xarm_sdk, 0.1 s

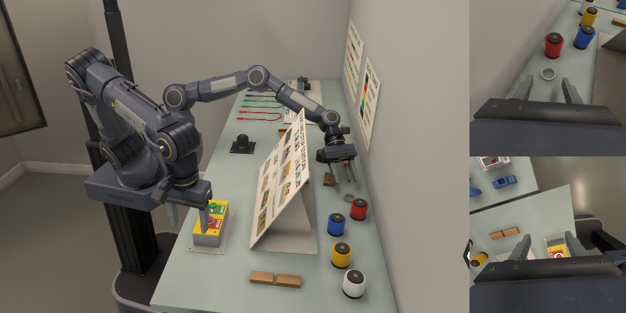R 422 -461 200, -1 0 -100, -100 1 1, 67. L 754 40 53, 39 -70 -59, -88 -48 0, 56. Base. Camera 757 -1015 769, -31 80 -52, 94 33 -4
right.set_servo_cartesian([421.9, -460.7, 200.1, 179.5, -0.2, -90.5])
right.set_gripper_position(518)
left.set_servo_cartesian([754.3, 39.7, 52.9, 179.9, -53.5, -61.0])
left.set_gripper_position(435)
base.move(0.0, 0.0, 0.0)

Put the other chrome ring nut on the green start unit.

right.set_servo_cartesian([422.2, -460.8, 199.9, 179.6, -0.1, -90.5])
left.set_servo_cartesian([764.1, 17.8, 41.3, 180.0, -53.5, -61.1])
